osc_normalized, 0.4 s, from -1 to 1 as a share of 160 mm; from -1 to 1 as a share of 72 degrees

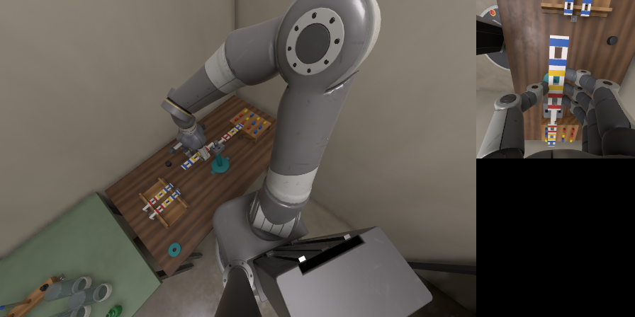R 421 164 260, 1 1 -100, 88 47 2, 22, tips 0 -23 175, 30 23 178, 0 22 178, -30 22 178. Base. Camera 3 132 868, 47 -18 -86, -36 -93 0

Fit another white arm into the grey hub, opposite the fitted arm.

[0.000, 0.003, -0.016, 0.000, 0.000, 0.000, 0.90, 0.000, 0.000, 0.000, 0.000, 0.000, 0.000, 0.000, 0.000, 0.000, 0.000, 0.000, 0.000, 0.000, 0.000, 0.000]
